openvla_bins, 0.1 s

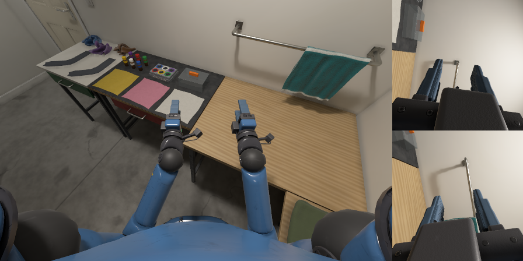R 176 -89 614, 0 -82 57, 0 -57 -82, 50. L -79 -89 614, 0 -82 57, 0 -57 -82, 48. Base. Head 0 55. Camera 1412, 0 -57 -82

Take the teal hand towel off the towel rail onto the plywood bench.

128 128 128 128 128 128 137 128 128 128 128 128 128 132 132 126 126 128 128
